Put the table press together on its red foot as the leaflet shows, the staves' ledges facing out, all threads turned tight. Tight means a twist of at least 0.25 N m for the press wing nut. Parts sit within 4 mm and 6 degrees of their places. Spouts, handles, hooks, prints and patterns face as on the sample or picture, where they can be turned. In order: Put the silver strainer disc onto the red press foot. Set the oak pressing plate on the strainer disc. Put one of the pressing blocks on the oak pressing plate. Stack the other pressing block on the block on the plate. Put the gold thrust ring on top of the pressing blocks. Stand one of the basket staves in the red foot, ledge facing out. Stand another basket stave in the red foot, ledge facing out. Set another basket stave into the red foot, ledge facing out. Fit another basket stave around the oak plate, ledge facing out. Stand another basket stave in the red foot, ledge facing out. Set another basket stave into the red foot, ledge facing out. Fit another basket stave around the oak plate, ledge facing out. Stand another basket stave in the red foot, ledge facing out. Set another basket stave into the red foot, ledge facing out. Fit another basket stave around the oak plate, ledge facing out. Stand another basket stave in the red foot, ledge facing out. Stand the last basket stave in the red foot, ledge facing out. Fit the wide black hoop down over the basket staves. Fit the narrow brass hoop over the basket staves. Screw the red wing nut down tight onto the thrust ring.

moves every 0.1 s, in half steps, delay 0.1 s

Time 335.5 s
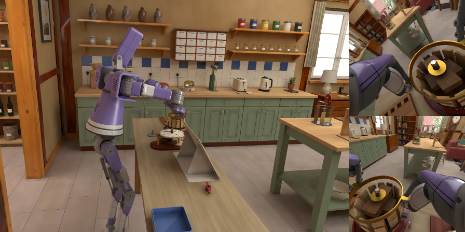C516 R518651775493587549598498518001t516535624i517557625m507545563r490543555e508589676 L509652818501600509402502481001t515465624i516444625m507455562r489457556e413586821

hold
L499500498
R498504499 L499504498
R498508499 L497506497502500499500
R497512497 L497508497
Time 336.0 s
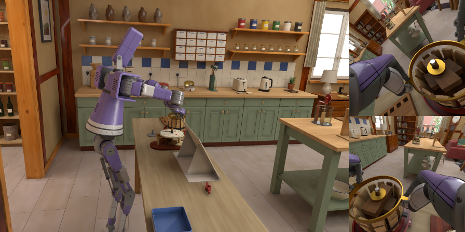C516 R518652775493587549598498518001t516535624i516557625m507545563r490543555e508589676 L509652818501600509402502482001t515465624i516444625m507455562r489457556e413587821

R498510499 L499508498
R498512499 L499510498
R500512500 L500512500
R500512500 L500512500
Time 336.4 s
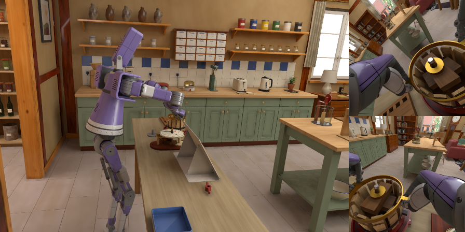C516 R517655774493587549598498518001t516535624i516557625m507545563r490543555e508591675 L509654817501599510402503482001t515465624i516444625m507455562r489457556e413588820

R500510500 L500512500
R500510500 L499510498
R500512500 L499510498
R500512500 L500510500
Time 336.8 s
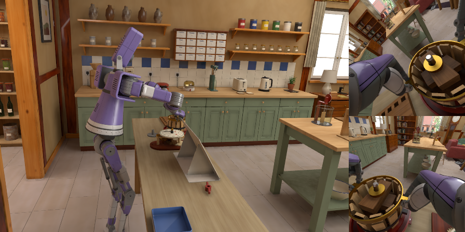C516 R517657774493587549598498518001t516535624i516557625m507545563r490543555e508593676 L509657817501599510402503482001t515465624i516444625m507455562r489457556e413589820

R500512500t503515495i502485494 L500512500
R500510500e499502502 L500512500
R500510500e499500504 L500512500
R500510500e499502502 L500510500
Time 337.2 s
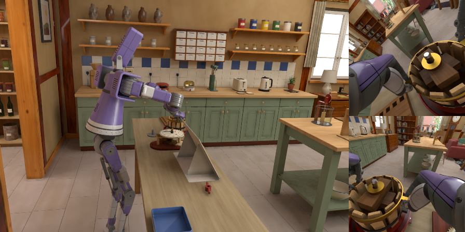C516 R517659774493587549598498518001t516535624i516557625m507545563r490543555e507594676 L509659817501599510402503482001t515465624i516444625m507455562r489457556e413591820

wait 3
R500502500t502512496i502489496 L500502500t501487496i503513495
Rt501504499i501496499 Lt500496499i501505499
Rt500499500i500501500 Lt500501500i500499500
Rt500499500i500501500 Lt500501500i499499500
Rt500498500i500502500 Lt500502500i499498500
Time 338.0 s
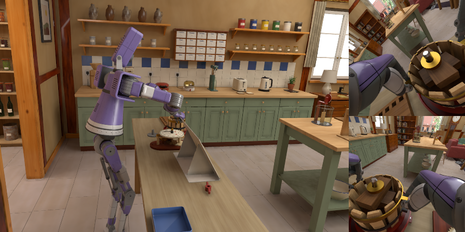C516 R517661774493587549598498518002t516534624i516558626m507545563r490543555e507594676 L509660817501599510402503482002t515466624i516443626m507455562r489457556e414591819

Rt500498500i499502500 Lt500502500
Rt500494500i499507500m500500502r500499502 Lt500506500i499493500m500500502r500501501
Rt500489500i499512500r500499505 Lt500506500i499492499r500501505
Rt499484500i499516500m500499507r500499505 Lt500504500m500501507r501503507
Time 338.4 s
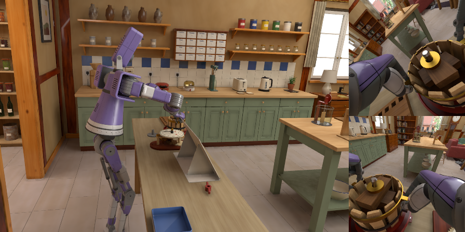C516 R517661774493587549598498518006t516531624i516561626m507545563r490543556e507594676 L509661817501599510402503482007t515469624i516440626m507455563r489457556e414591819

Rt500486500i500515500m500497506r500499505 Li500497500m500503506r501502507
Rt500491500m499499508r500499505 Lm499501507r501501505
Rt500496500m499500505r500499505 Lm499499504r500500503
Rm499501504r500499504 Lm499499504r500500502
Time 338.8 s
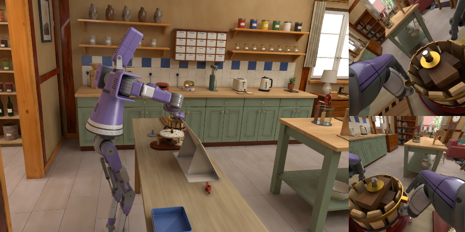C516 R517661774493587549598498518030t515515624i515578626m507543570r490542562e507594676 L509661817501599510402503482013t515473624i515433626m507457570r490460564e414591819

Rm500500502r500499502 Lm500500502
Lm500500502
hold
hold
Lm500500501
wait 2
R500498500 L500498500
R500484500 L500484500
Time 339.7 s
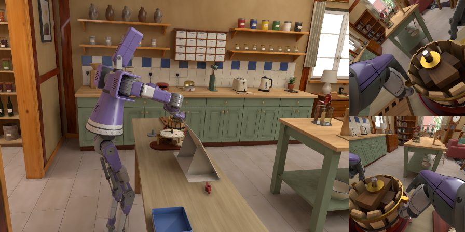C516 R517661774493587549598498518032t515514624i515580626m506543574r490540566e507594676 L509661817501599510402503482013t515473624i515433626m506457574r490460566e414591819

R499468498 L496466501
R501452489 L481454505
R504442478498498501500e511458474 L461450509
R512430463494494500500e513442459 L438444517e435462529
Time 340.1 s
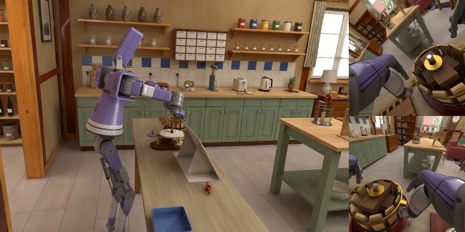C516 R518653773493587549598498518032t515514624i515580626m506543574r490540566e508592675 L506654818501599510402503482013t515473624i515433626m506457574r490460566e411589821

R518422453491490498500e510436447 L421442522498498501500
R527416447489488499500e505434438 L413440529496498501500
R531420448489486499500e502436439 L413442529496498501500
R534424451491486498500e496442443 L415442530496498501500
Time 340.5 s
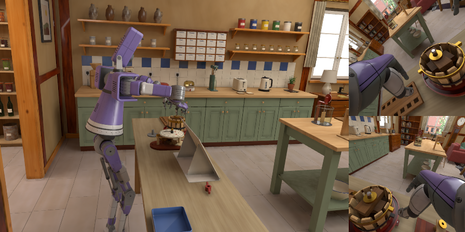C516 R522637763491590543597498525032t515514624i515580626m506543574r490540566e510579664 L490642823501600509402503481013t515473624i515433626m506457574r490460566e395581827

R533432455491488498500 L413444531496498501500
R526446466493492498500 L415442530496498501500
R520464476496494499500 L413442529496496501500
R509482487 L413442529496496501500
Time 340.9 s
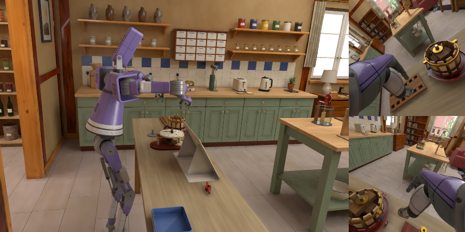C516 R528624754489592537595498532032t515514624i515580626m506543574r490540566e509569654 L472629829501600507402503479013t515473624i515433626m506457574r490460566e376576828

L413440529496496501500
R500500500 L412442527494496502500
L414442526
L414444526496496501500
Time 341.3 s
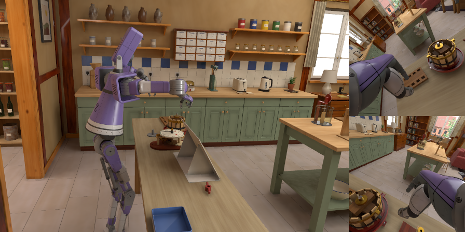C516 R528623753488592537594499533032t515514624i515580626m506543574r490540566e508568652 L454617835501600504403502476013t515473624i515433626m506457574r490460566e357573825

L413444525496496501500
L415446522496494501500
L420448518496494501500
L439460513496496501500
